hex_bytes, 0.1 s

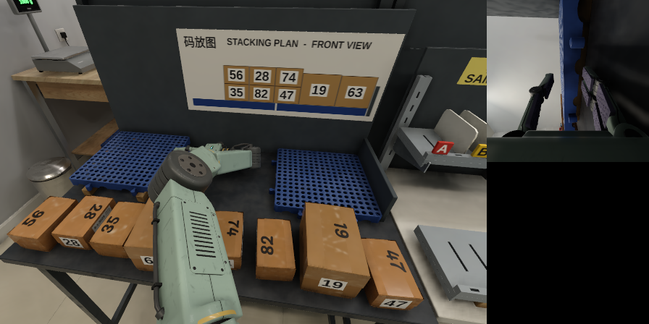R -218 487 652, -98 11 15, 11 99 -1, 50. Base. Head -1 38. Camera 1353, 0 61 79, 100 0 0

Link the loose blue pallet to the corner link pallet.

7F57FF87582F7F1803952800800800800800
